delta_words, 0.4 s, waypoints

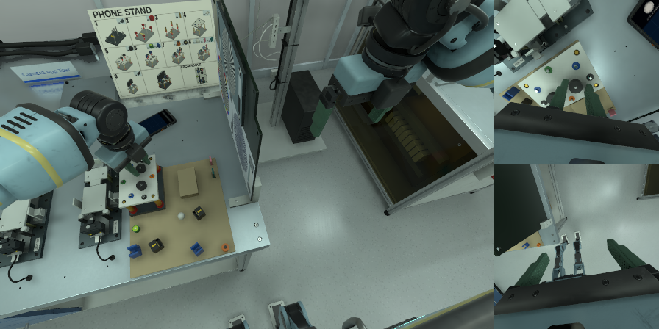R 188 307 267, 0 100 0, 95 0 30, 110. L -266 547 301, 0 100 1, 51 -1 86, 32. Base. Camera 655, 3 87 50, 100 -4 0

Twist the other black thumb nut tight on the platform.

R right 0 L left 1 up 1 ccw 8 close 19 B500500500
